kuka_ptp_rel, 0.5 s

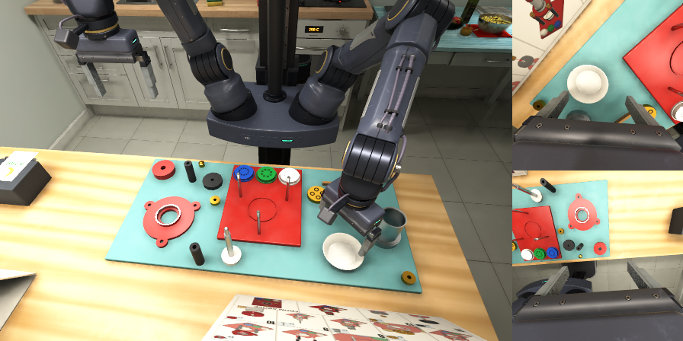R joints 4 6 9 83 -21 93 4, 408 -294 1172, 0 0 -100, 1 -100 0, 110. L joints 2 44 11 76 -31 67 -28, 565 195 940, 0 1 -100, -74 -67 0, 107. Torso joints 512. Base. Camera 912 59 1495, -67 -10 -73, -12 99 -3

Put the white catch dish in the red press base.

R: PTP_REL {A1 0.01, A2 -0.09, A3 0.00, A4 0.08, A5 0.01, A6 -0.02, A7 -0.01}
L: PTP_REL {A1 0.68, A2 3.90, A3 -0.50, A4 -4.43, A5 -0.26, A6 -0.09, A7 -1.59}
